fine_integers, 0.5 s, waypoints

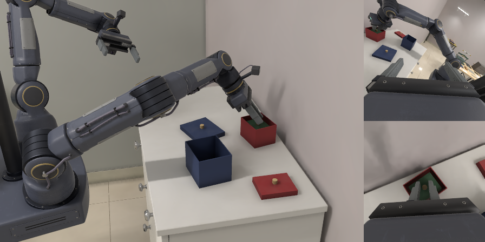R 722 -205 78, 50 -31 -81, -52 -86 1, 21. L 380 132 239, -2 -97 -23, -91 -8 40, 110. Base. Camera 50 -1260 757, 32 82 -48, 92 -38 -4
72248,-20515,7811,27278,-7579,8883,2115,38024,13219,23858,15651,-10328,7988,11000,0,0,0

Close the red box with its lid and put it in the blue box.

69202,-27689,10412,25779,-10374,8406,3615,37991,13236,23871,15647,-10345,8007,11000,-15,-10,-1
